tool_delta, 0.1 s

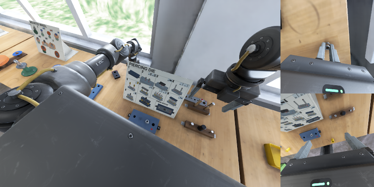R 252 312 158, 0 100 0, 88 0 -48, 110. L -65 655 662, 0 100 0, 81 0 59, 15. Base. Camera 675, 0 85 53, 100 0 0

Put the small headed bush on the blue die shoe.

L500500482500500500485 B500500500
